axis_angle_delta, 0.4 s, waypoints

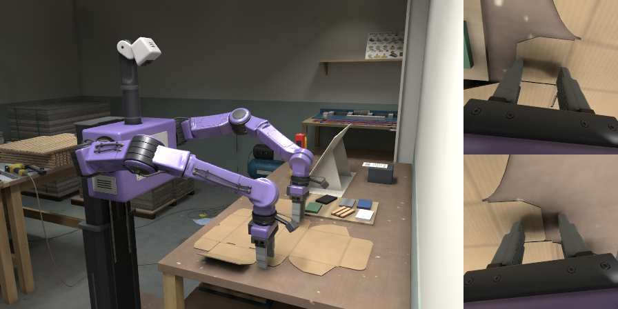R 630 -158 22, 0 10 -99, -1 -99 -10, 50. L 635 180 22, 0 -10 -99, -2 -99 10, 50. Base. Camera 972 -1110 574, -41 88 -23, 91 42 -1

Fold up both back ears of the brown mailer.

right position: -0.3 1.9 -0.7; rotation: -0.48 -0.06 -0.87 1.7
left position: 0.5 1.4 -0.7; rotation: 0.18 0.08 -0.98 1.1
